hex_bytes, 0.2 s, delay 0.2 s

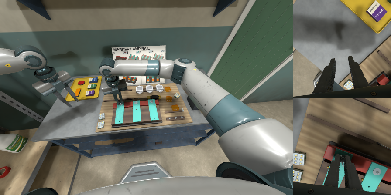R -174 507 396, 0 100 1, 94 0 33, 12. L -414 431 340, 0 100 0, 53 0 85, 33. Base. Camera 579, 0 76 66, 100 0 0

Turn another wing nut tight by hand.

7E5804800807800323AFC800800800800800800BE1800800800
